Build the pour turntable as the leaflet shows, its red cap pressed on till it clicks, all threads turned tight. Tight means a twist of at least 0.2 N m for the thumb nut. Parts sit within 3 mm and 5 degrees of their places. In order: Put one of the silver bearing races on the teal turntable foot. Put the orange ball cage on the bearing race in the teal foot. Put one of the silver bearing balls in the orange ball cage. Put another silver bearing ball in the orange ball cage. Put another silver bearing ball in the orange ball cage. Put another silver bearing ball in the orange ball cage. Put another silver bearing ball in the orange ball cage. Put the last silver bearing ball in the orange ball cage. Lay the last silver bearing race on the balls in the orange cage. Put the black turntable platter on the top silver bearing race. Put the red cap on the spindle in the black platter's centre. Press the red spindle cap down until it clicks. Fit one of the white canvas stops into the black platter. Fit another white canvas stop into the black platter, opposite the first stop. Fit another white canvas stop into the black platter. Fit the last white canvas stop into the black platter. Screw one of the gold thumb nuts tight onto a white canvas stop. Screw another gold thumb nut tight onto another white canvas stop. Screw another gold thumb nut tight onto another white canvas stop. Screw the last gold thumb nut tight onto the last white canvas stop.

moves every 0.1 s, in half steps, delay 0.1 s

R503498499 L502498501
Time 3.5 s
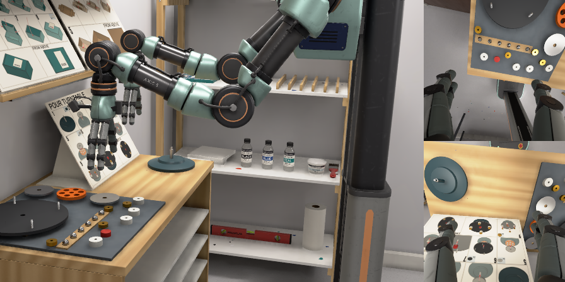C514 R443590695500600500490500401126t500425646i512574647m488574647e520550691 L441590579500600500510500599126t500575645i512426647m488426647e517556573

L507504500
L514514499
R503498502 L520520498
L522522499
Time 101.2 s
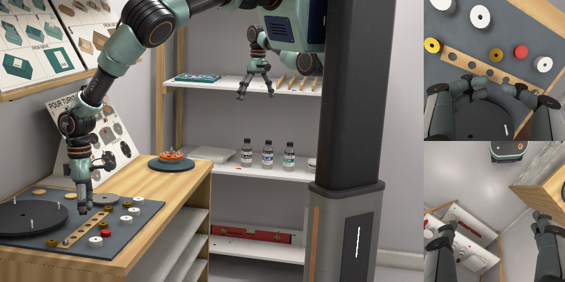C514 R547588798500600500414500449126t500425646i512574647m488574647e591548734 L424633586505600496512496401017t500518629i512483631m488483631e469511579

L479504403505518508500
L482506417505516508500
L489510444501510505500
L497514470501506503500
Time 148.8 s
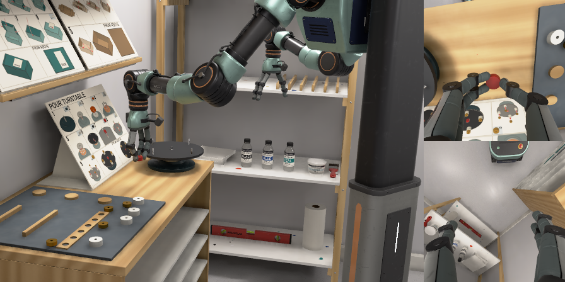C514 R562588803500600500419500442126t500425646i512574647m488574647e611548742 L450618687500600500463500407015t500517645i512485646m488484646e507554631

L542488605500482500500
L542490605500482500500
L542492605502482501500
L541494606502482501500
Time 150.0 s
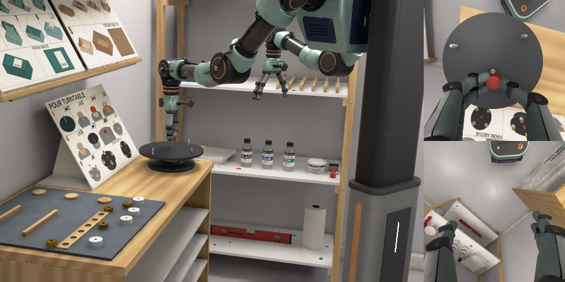C514 R563588803500600500419500442126t500425646i512574647m488574647e611548741 L470617741500600500494500400015t500517645i512485646m488484646e518547678

hold
hold
L502508497
L502520497
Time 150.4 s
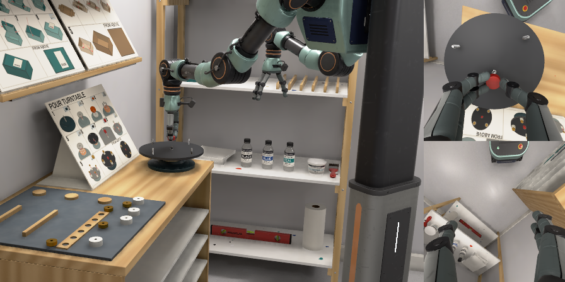C514 R563588803500600500419500442126t500425646i512574647m488574647e611548741 L470617741500600500494500400015t500517645i512485646m488484646e518548677

L502528497
L502526497
L504524498t500477489m500521491
L504518498
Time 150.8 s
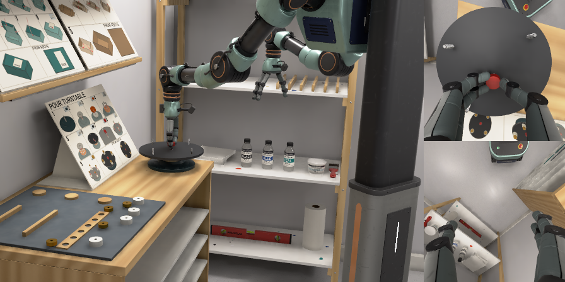C514 R563588803500600500419500442126t500425646i512574647m488574647e611548741 L470623741500600500494500400015t500517645i512485646m488484646e518547678

hold
hold
L501504498
hold
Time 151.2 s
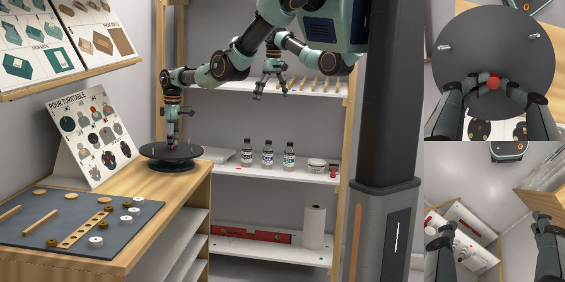C514 R563588803500600500419500442126t500425646i512574647m488574647e611548742 L470625741500600500494500400015t500517645i512485646m488485646e517546679

hold
Lt500482493i500514495m500516494
Lt500494498i500505499m500506498
L501498498t500501500i500499500m500499500
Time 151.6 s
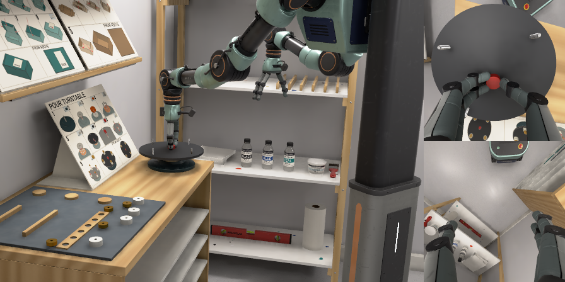C514 R563588803500600500418500442126t500425646i512574647m488574647e611548741 L470625741500600500494500400016t500518645i512485646m488484646e517546679

Lt500502500i500498500m500498500
Lt500503500i500497500m500497500
Lt500503500i500496500m500496500
Lt500505500i500493500m500494500
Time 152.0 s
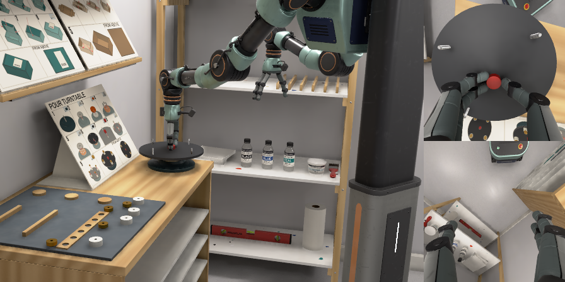C514 R563588803500600500419500442126t500425646i512574647m488574647e611548741 L470625741500600500494500400022t500521646i512481646m488481646e517546679

hold
Li500496500
hold
hold
hold
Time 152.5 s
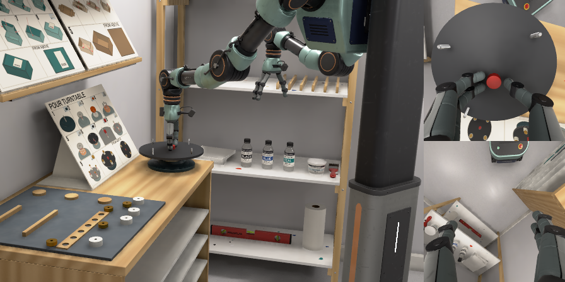C514 R563588803500600500419500442126t500425646i512574647m488574647e611548741 L470625741500600500494500400032t500525646i512476646m488476647e517546679

L502496497
L502492497
L502488497
L504482498
L502478497
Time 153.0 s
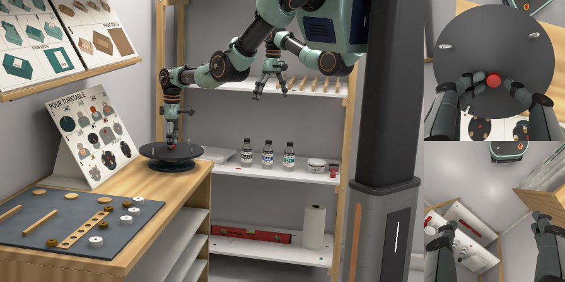C514 R563588803500600500419500442126t500425646i512574647m488574647e611548741 L470623740500600500494500400032t500525646i512476646m488476647e518547678

L503484488
L500490477
L501496471
L501498471
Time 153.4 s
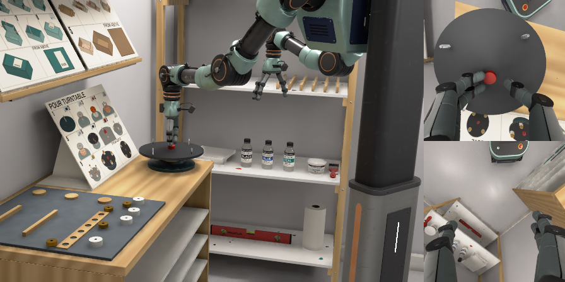C514 R563588803500600500419500442126t500425646i512574647m488574647e611548741 L470621737500600500494500400032t500525646i512476646m488476647e519550674

L502504480
L501506491
L501508498
L502510497
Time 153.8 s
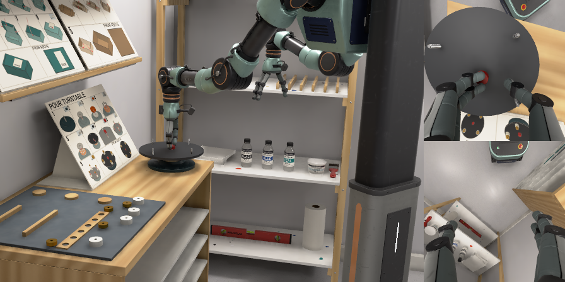C514 R563588803500600500419500442126t500425646i512574647m488574647e611548741 L470622735500600500494500400031t500525646i512476646m488477646e519551673

L501512494i500500501
L501516491i500499501m500498501
Li500498502
L501512491m500497502
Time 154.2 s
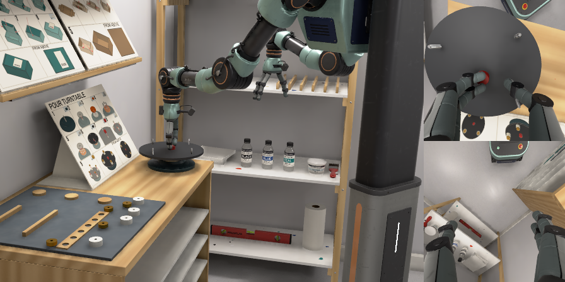C514 R563588803500600500419500442126t500425646i512574647m488574647e611548742 L470623735500600502494502400030t500525646i512477646m488478646e519551672

L501506494
L502500497m500497502
L501494498
L501490503i500498501m500497501
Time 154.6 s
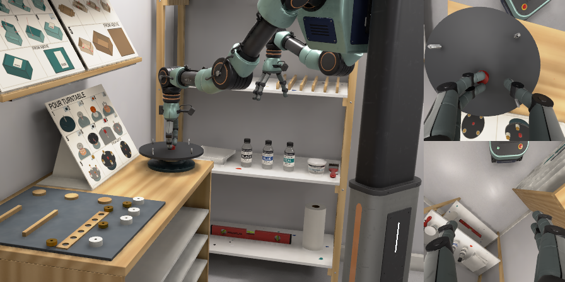C514 R563588803500600500419500442126t500425646i512574647m488574647e611548742 L470622735500600501494501400032t500525646i512476647m488476647e519551672

L504490521
L506496536i500500499m500500499
L505508531i500501499m500501499
L504518512
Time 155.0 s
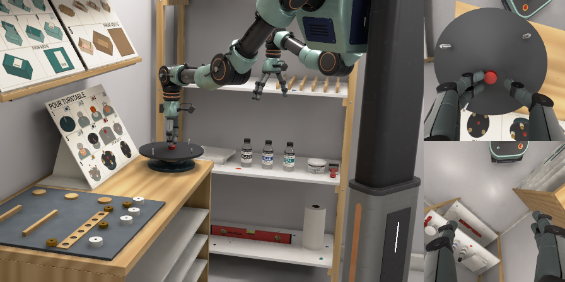C514 R563588803500600500419500442126t500425646i512574647m488574647e611548741 L470622740500600500494500400032t500525646i512476647m488475647e518547678

L503518499
L502510497
hold
hold
